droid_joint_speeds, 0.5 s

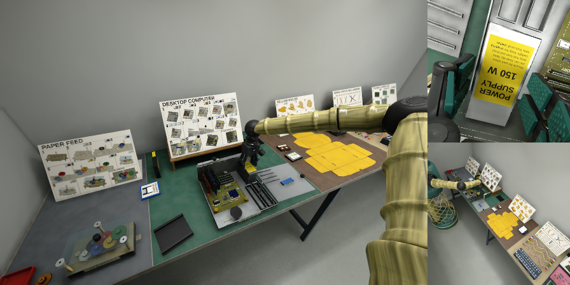R joints 115 48 47 100 -77 -65 -149, 758 -322 111, 0 0 -100, -21 98 0, 67. Torso joints 720. Base. Head -10 35. Camera 138 -17 726, 81 -14 -58, -17 -98 0

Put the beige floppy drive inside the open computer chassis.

[0.05, 0.02, 0.04, 0.01, 0.03, -0.08, -0.01, 0.40, 0.001, 0.000, 0.000, 0.000, 0.00, 0.00]
